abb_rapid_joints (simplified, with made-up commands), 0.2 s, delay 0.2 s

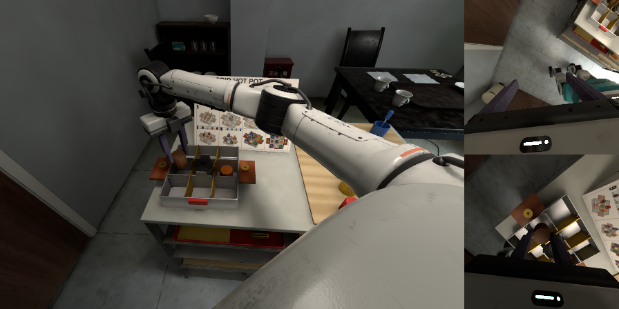R joints 79 15 -74 53 -106 94 28, 605 -148 131, 0 0 -100, 13 -99 0, 47. L joints -1 130 40 100 -40 111 -145, 301 321 497, 0 0 -100, 0 -100 0, 128. Torso joints 399. Base. Head -34 45. Camera 137 -46 571, 59 -40 -70, -57 -82 0
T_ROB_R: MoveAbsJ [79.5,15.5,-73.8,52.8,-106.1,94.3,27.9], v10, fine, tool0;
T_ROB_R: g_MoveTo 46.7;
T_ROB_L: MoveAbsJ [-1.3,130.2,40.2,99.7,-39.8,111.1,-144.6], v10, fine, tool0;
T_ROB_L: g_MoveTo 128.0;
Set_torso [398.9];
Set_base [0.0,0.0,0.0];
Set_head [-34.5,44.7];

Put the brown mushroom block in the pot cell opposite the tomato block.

T_ROB_R: MoveAbsJ [74.7,14.6,-75.6,50.3,-108.0,88.2,26.7], v150, fine, tool0;
T_ROB_R: g_MoveTo 33.2;
Set_base [-0.1,0.0,0.0];
Set_head [-34.4,44.7];
